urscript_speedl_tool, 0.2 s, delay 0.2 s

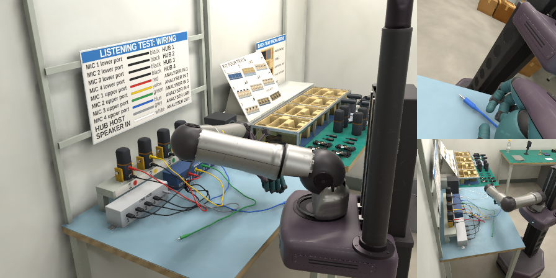R 195 685 1281, 13 98 12, 65 0 -76, 8, tips 18 30 106, 18 64 108, 6 43 74, -10 40 66, -21 39 59. Base. Camera 729, -2 35 94, 100 4 0

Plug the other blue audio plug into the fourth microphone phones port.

speedl(in_tool([0.002, 0.023, 0.005, -0.04, 0.03, 0.14]), a=5)
rq_move(232)
set_thumb([0.000, 0.000, 0.000])
set_index([0.000, 0.000, 0.000])
set_middle([0.000, 0.000, 0.000])
set_ring([0.000, 0.000, 0.000])
set_little([0.000, 0.000, 0.000])
set_base([0.000, 0.000, 0.00])
